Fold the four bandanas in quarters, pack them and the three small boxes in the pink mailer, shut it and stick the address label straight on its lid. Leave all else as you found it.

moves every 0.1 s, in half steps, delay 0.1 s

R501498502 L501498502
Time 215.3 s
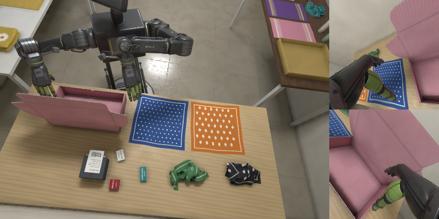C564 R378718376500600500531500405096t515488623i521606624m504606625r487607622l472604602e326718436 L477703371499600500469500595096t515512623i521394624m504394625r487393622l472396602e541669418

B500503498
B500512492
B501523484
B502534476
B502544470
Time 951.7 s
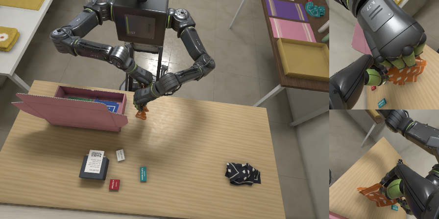C564 R496700377500599488600500496001t513534624i520550625m503549626r487548622l472549609e403665409 L496701350499599488600500496000t515459625i521444626m503446626r488451622l472450609e569681400

L501500502
hold
hold
hold
hold
hold
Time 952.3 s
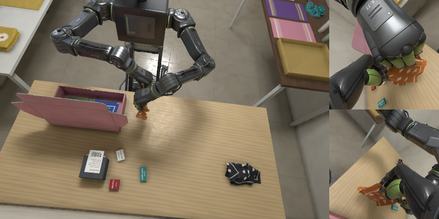C564 R496700377500599488600500496001t513534624i520550625m503549626r487548622l472549609e403665409 L496702350499599488600500496000t515459625i521444626m503446626r488451622l472450609e569681400

hold
hold
B500503500
B500513500
B500526500
B501538500
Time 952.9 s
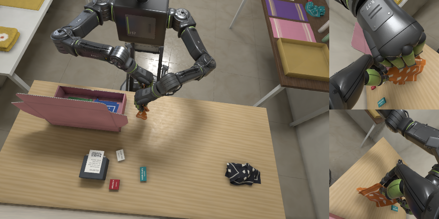C564 R500700377501599488600499496001t513534624i520550625m503549626r487548622l472549609e409665408 L499702350500599488600499496000t515459625i521444626m503446626r488451622l472450609e575681399

R515500503499500503500 B501547500
B501552500
B501551499
B501548499
R490496503 B500542499
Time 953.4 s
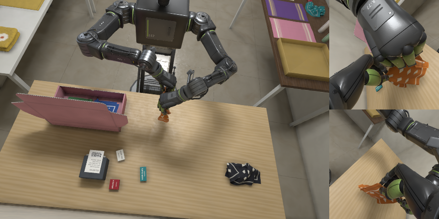C564 R529701374499599488600501496001t513534624i520550625m503549627r487548622l472549609e436665406 L529702347499599488600501496000t515459625i521444626m503446626r488451622l472450609e601681396

B500531500
B500519500
hold
hold
hold
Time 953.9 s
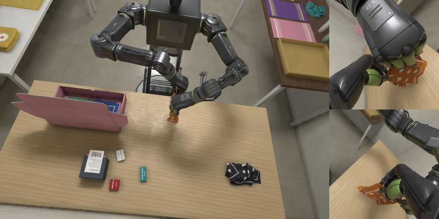C564 R538700373499599488600500496001t513534624i520550625m503549627r487548622l472549609e445665405 L538702346499599488600501496000t515459625i521444626m503446626r488451622l472450609e610681395

hold
hold
hold
hold
hold
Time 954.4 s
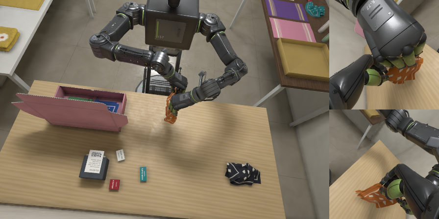C564 R538700373499599488600500496001t513534624i520550625m503549627r487548622l472549609e445665405 L537702346499599488600500496000t515459625i521444626m503446626r488451622l472450609e610681396

hold
hold
R519502501 L519502501
R542506497 L542506497
R560514497t503512497i500494498 L559512495
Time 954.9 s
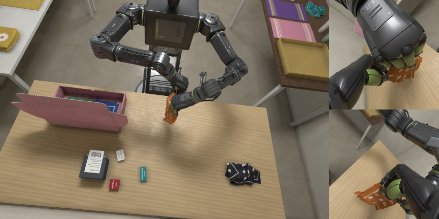C564 R540701373499599488600500496001t513534624i520550625m503549627r487548622l472549609e446665405 L539702346499599488600500496000t515459625i521444626m503446626r488451622l472450609e612681396

R568518494t504514496i500493498m501495497 L568518494
R566522495t504516495i500492497m501494497 L566520495
R560524497t504518494i499490496e556506490 L557522496
R548526496t504521493i499490496m502493496 L548524496
R539526497t504523492i498489495 L542528497
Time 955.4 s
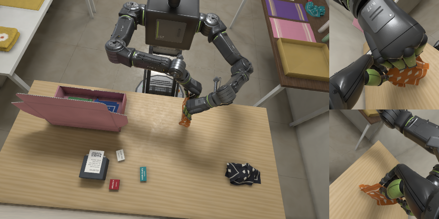C564 R558707371499599489600501496001t513534624i521550625m503549627r487548622l472549609e462667400 L557708344499599488600501496000t515459625i521444626m503446626r488451622l472450609e621685401

R533530498 L533530498
R529532498497500499500 L527532499
R521534500m500491495 L520532498
R514534501t504519494i500490497m500492496 L515534498
R505536502499500498500t504513497i501493498m500494497 L507534501499500498500
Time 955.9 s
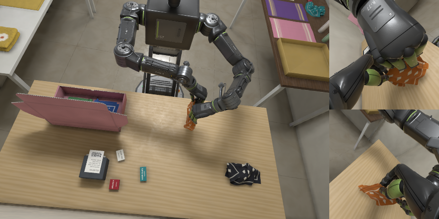C564 R567717370499599488600500496000t512534624i520550625m504549627r487548622l472549609e471672399 L566718343499599488600500496000t515459625i521444626m503446626r488451622l472450609e626690405

R499538503500498496500t503511497i501494498 L499538503500500496500e502508503
R489544504499498494500 L489542504499500494500
R481548503500500491500e473530501 L481546503500500491500
R475550505500500491500e470534503 L475550505500498491500
R471546505500498491500t503512497e466542505 L471546505500498491500
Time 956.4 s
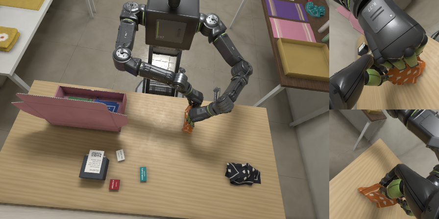C564 R564730370505599488600494497001t513534625i521550626m504549627r487548622l472549609e466681399 L563731343506599488600494497000t515459625i521444626m503446626r488451622l472450609e625693405

R466538505500498491500e458534507 L466536505498500492500
R462534505499500494500 L463534507498500492500
R458524507499500494500 L459522504499498494500
R452524508501498493500 L453522506499500494500
R448524506501498493500 L448522506499500494500
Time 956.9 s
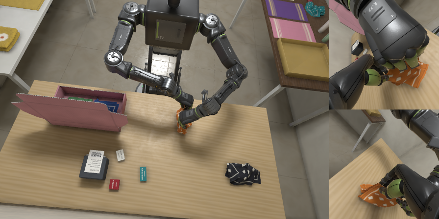C564 R554739371513598487599487498001t513534625i521551626m504549627r487548622l472549609e453689402 L553740344513598487599487497000t515459625i521444626m503446626r488451622l472450609e618697402

R446522505499500494500 L446522505499498494500
R447522507499500494500 L448520506499498494500
R449522508501498493500 L449520508499500494500
R451520507502498495500 L451518507499500494500e460498486
R449520508500500496500 L450518505499500494500
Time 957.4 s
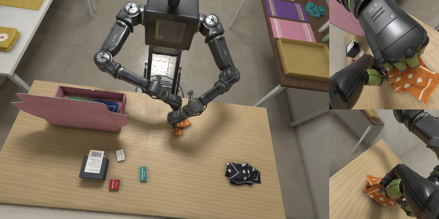C564 R540746372519597487598481499001t513534625i521551626m504549627r487548622l472549609e440696409 L539747345519597487598481498000t515459625i521444626m503446626r488451622l472450609e608699398

R449518508499500494500 L450516505499500494500
R451520507502498495500 L451520507499500494500
R451520507502498495500 L451518507499498494500
R451520507499500494500 L453518506499498494500
R451520507499500494500e465516531 L453518506499500494500
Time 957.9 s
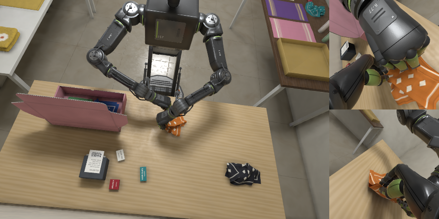C564 R527751373525596487597475499001t513534625i521551626m504549627r487548622l472549609e429702417 L526752346525596487597475499000t515459625i521444626m503446626r488451622l472450609e595700395

R451522507501498493500e467516532 L451520507499500494500
R453522506500498491500 L453522506498498492500
R453522506500500491500 L455522505500498491500
R454524507500500491500 L455522505500500491500
R454524507500498491500 L453522506498500492500
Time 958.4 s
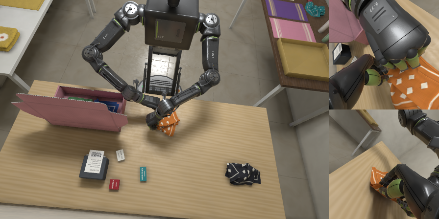C564 R513758373533593487594467500001t513534625i521551626m504549627r487548622l472549609e420708427 L512759347533594488594467500000t515459625i521444626m503446626r488451622l472450609e579701394

R454524507501498493500 L453522506498500492500
R456524506501498493500 L455522505498500492500e430490507
R456524506501500493500 L456522504499498494500e430484509
R456522506500500496500 L458520503500498496500
R464516506501500497500 L467514502498500497500
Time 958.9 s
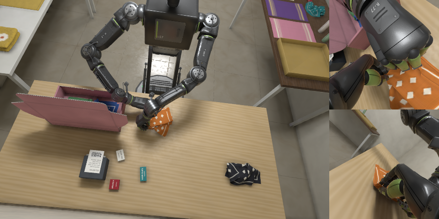C564 R502764374539591487592460501001t513534625i521550626m504549627r487548622l472549609e417713435 L501765347539591488592461501000t515459625i521444626m503446626r488451622l472450609e564699395

R478512505t503513496i499493497 L478510505
R491506505 L492502502
Rt503515495i499492497
Rt504517494i499491496m500493496
Rt504519494i499490496
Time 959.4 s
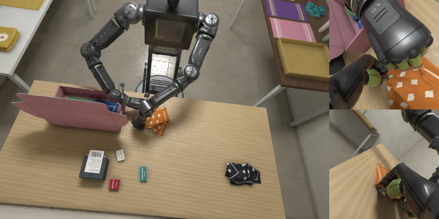C564 R497767375540591487591460501001t513534625i521550625m504549627r487548622l472549609e416714438 L496768348540591487591460501000t515459625i521444626m503446626r488451622l472450609e555699398

Rt504521493i499489496m501492496
Rt504522492i498488495
R501498502500500500500t504519493i498491496m501495496r500501500l500502500 Lt502481492i499510496m501504497r500498500l500498501
Rt503508497i499502500m499504499r500507500l499508501 Lt500495496i499502498m501497499r500493500l499493501
Rt503497499i501506499m499511500r500518501l499515501 Lt500509499i500494500m501490500r500486500l500489500
Rt503493500i501514501m500513499r500512499l500515500 Lt499513500i500492500m500490500r500489500l500486500
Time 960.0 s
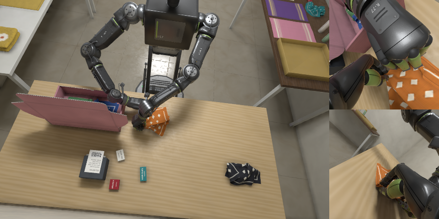C564 R497767375540591487591459501001t512535624i520551626m504551626r487551622l472552610e416714438 L496768348540591487591460501000t516459625i521443626m504445625r488449622l472447610e555699398

Rt502490501i501517500m500512499r500508499l501508499 Lt499514500i500492500m500491500r500492499l501491500
Rt500494501i500510500m500507499r500504499l501505499 Lt500507500i500496500m500496500r500494500l501493500
Rt500498500i500502499r500503500 Lt500502500m500499500r500496500
Rm501500500
Ri500499500m500499500l500501500 L502498503
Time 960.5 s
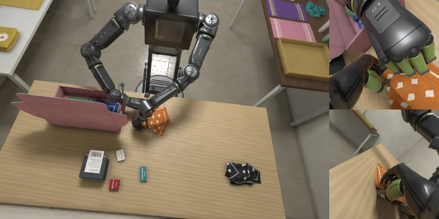C564 R497767375540591487591460501023t515528624i521566625m504566625r487566622l472567609e415714438 L496767348540591487591460501023t515472624i521435625m504434625r488434622l473432609e555699398

hold
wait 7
R505498502 L505496504
L506496503
hold
hold
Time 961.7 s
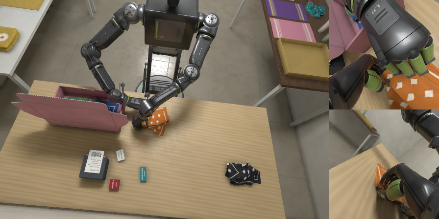C564 R498767375540591487591459501022t515528624i521565625m504565625r487566622l472568609e416714437 L497767348540591487591460501023t515472624i521435625m504434625r488434622l473432609e556699398

hold
R495484503 L493484504
R486470503 L487470505
R486456503499500503500 L487456505499500503500
R492448502498500505500e484464495 L493448504501500506500
